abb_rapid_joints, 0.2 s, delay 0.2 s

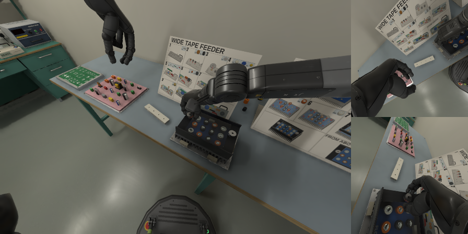R joints 123 34 -111 118 -104 50 -127, 462 -28 95, 0 -1 -100, 77 63 -1, 30, tips 15 24 124, 24 69 125, 6 70 125, -10 40 66, -21 39 60. L joints 130 37 -88 81 106 -104 20, 485 197 302, -36 23 -91, -82 40 42, 23, tips 15 -28 124, 23 -66 125, 7 -66 126, -10 -41 66, -21 -40 59. Torso joints 196. Base. Head 4 42. Camera 148 6 455, 64 5 -77, 7 -100 -1
T_ROB_R: MoveAbsJ [123.3,33.6,-110.5,117.7,-103.8,49.6,-126.7], vmax, fine, tool0;
T_ROB_R: g_MoveTo 30.2;
T_ROB_R: Set_thumb [14.5,24.3,124.1];
T_ROB_R: Set_index [23.6,69.3,125.0];
T_ROB_R: Set_middle [6.4,69.7,125.2];
T_ROB_R: Set_ring [-9.7,39.8,66.1];
T_ROB_R: Set_little [-21.4,39.4,59.7];
T_ROB_L: MoveAbsJ [129.9,36.9,-87.6,81.3,106.0,-103.9,20.1], vmax, fine, tool0;
T_ROB_L: g_MoveTo 22.7;
T_ROB_L: Set_thumb [15.2,-28.1,124.0];
T_ROB_L: Set_index [23.4,-65.7,125.3];
T_ROB_L: Set_middle [6.5,-65.7,125.5];
T_ROB_L: Set_ring [-9.6,-40.7,66.3];
T_ROB_L: Set_little [-21.1,-39.6,59.2];
Set_torso [196.2];
Set_base [0.0,0.0,0.0];
Set_head [4.1,41.9];

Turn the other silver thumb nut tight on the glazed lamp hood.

T_ROB_R: MoveAbsJ [121.6,36.0,-109.8,113.4,-90.0,43.2,-154.8], vmax, fine, tool0;
T_ROB_R: Set_thumb [14.7,24.8,124.1];
T_ROB_R: Set_middle [6.4,69.1,125.2];
T_ROB_R: Set_ring [-9.7,39.7,66.1];
T_ROB_R: Set_little [-21.2,39.4,59.8];
T_ROB_L: MoveAbsJ [130.1,36.8,-87.6,81.2,106.0,-104.0,20.1], vmax, fine, tool0;
T_ROB_L: g_MoveTo 23.1;
T_ROB_L: Set_thumb [15.3,-28.2,124.0];
T_ROB_L: Set_middle [6.6,-65.4,124.8];
T_ROB_L: Set_little [-20.9,-39.6,59.3];
